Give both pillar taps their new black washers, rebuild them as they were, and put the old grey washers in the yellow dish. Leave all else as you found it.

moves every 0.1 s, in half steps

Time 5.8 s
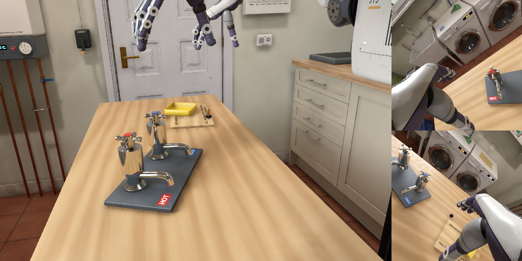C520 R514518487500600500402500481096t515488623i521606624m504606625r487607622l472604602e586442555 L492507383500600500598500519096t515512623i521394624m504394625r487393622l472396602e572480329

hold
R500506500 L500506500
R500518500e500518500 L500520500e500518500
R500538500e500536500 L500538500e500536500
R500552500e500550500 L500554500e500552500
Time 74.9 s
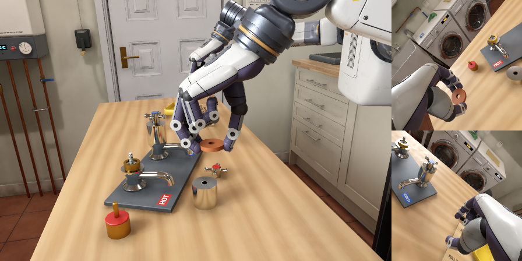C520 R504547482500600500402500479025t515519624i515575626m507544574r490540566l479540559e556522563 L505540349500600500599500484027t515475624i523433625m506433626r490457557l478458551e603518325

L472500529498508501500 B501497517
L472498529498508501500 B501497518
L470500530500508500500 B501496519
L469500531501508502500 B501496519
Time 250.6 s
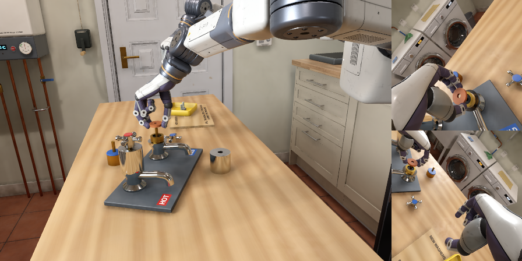C520 R481540505500600500414500448030t515515624i515577625m506544574r490540566l478539560e562509570 L471563440500600500597500478027t515476624i524434625m506434625r490457556l478458551e539494366

hold
L500504500496500501500
L500506500491500502500t500490498
L500510500
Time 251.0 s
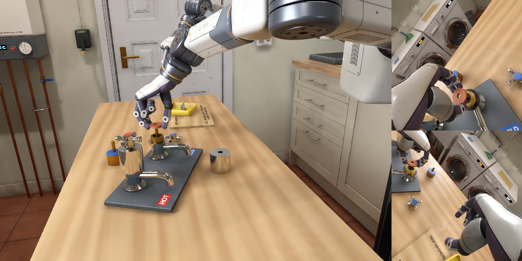C520 R481540505500600500414500449030t515515624i515577625m506544574r490540566l478539560e562509570 L471564439499600497597500478027t515476624i524434625m506434625r490457556l478458551e539494367

L500510500
L500514500
L500514500
R500500500 L500514500e498500504
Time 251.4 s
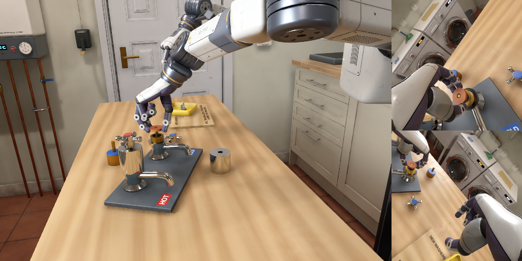C520 R481540505500600500414500449030t515515624i515577625m506544574r490540566l478539560e562509570 L471566439499600496597500478027t515476624i524434625m506434625r490457556l478458551e538495367

L500512500
L500512500
L500512500
L500512500
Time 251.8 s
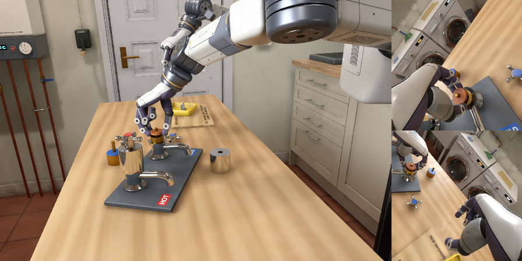C520 R481540505500600500414500449030t515515624i515577625m506544574r490540566l478539560e562509570 L471569439499600496597500478027t515476624i524434625m506434625r490457556l478458551e538495368

L500510500
L500508500
hold
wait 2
L500504500500498500500t500495499i500503500m500502500
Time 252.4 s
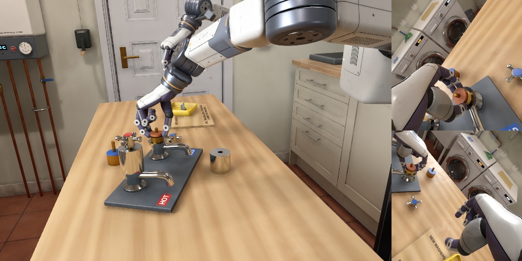C520 R481540505500600500414500449030t515515624i515577625m506544574r490540566l478539560e562509570 L470569439499600496597500478027t515476624i524434625m506434625r490457556l478458551e538496368

Lt501500500i500501500m500501500
L501502502500498500500t500502500i500498500m500498500
L503496500t500504500i500496500m500496500
L502468499t500510500i500489500m500486500r500501502l500501501
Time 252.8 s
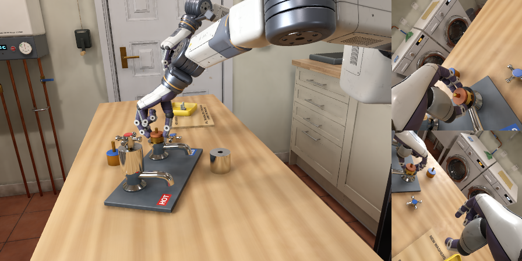C520 R481540505500600500414500449030t515515624i515577625m506544574r490540566l478539560e562509570 L471570439499600496598500479032t515479624i524431625m506432626r490457556l478458551e538496368

L497438500500502500500t500518500i500478500m500475499r500500504l501502505
L482434499t500514500i500483500m500481499r500501503l500501503
L460458497502500499500m500492500r500502506l501502504e496482515
L429490496503496498500l501502503e483502533
